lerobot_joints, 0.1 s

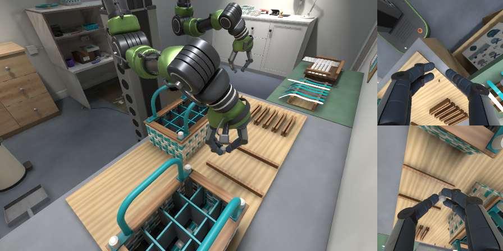R joints 17 19 86 33 -78 137, 616 -307 924, -2 10 -99, -87 -49 -3, 5, tips 0 -10 146, 12 11 147, -12 12 147. L joints -14 -16 125 -32 -84 -129, 397 200 915, 0 0 -100, 75 66 0, 21, tips 0 19 146, 12 -19 146, -12 -18 146. Torso joints 692. Base. Camera 758 -616 1273, -50 59 -64, 77 63 -3
{"right_j1.pos": 16.5, "right_j2.pos": 18.9, "right_j3.pos": 86.4, "right_j4.pos": 32.6, "right_j5.pos": -78.3, "right_j6.pos": 137.3, "right_grip.pos": 4, "right_thumb_x.pos": 0.0, "right_thumb_y.pos": -10.3, "right_thumb_z.pos": 145.8, "right_index_x.pos": 11.5, "right_index_y.pos": 11.0, "right_index_z.pos": 146.7, "right_middle_x.pos": -11.5, "right_middle_y.pos": 12.3, "right_middle_z.pos": 146.9, "left_j1.pos": -14.2, "left_j2.pos": -15.9, "left_j3.pos": 124.9, "left_j4.pos": -31.9, "left_j5.pos": -84.4, "left_j6.pos": -128.5, "left_grip.pos": 16, "left_thumb_x.pos": 0.0, "left_thumb_y.pos": 19.3, "left_thumb_z.pos": 145.5, "left_index_x.pos": 11.5, "left_index_y.pos": -18.7, "left_index_z.pos": 146.2, "left_middle_x.pos": -11.5, "left_middle_y.pos": -18.5, "left_middle_z.pos": 146.2, "t1.pos": 691.9, "forward.pos": 0.0, "left.pos": 0.0, "turn_left.pos": 0.0}

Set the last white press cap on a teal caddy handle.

{"right_j1.pos": 23.0, "right_j2.pos": 15.4, "right_j3.pos": 95.5, "right_j4.pos": 35.1, "right_j5.pos": -88.2, "right_j6.pos": 134.7, "right_grip.pos": 0, "right_thumb_x.pos": 0.0, "right_thumb_y.pos": -5.4, "right_thumb_z.pos": 144.1, "right_index_x.pos": 11.5, "right_index_y.pos": 6.5, "right_index_z.pos": 145.1, "right_middle_x.pos": -11.5, "right_middle_y.pos": 8.5, "right_middle_z.pos": 144.9, "left_j1.pos": -14.2, "left_j2.pos": -15.9, "left_j3.pos": 124.9, "left_j4.pos": -31.9, "left_j5.pos": -84.4, "left_j6.pos": -128.5, "left_grip.pos": 16, "left_thumb_x.pos": 0.0, "left_thumb_y.pos": 19.6, "left_thumb_z.pos": 145.6, "left_index_x.pos": 11.5, "left_index_y.pos": -18.6, "left_index_z.pos": 146.3, "left_middle_x.pos": -11.5, "left_middle_y.pos": -18.4, "left_middle_z.pos": 146.1, "t1.pos": 691.9, "forward.pos": 0.1, "left.pos": 0.0, "turn_left.pos": 0.0}
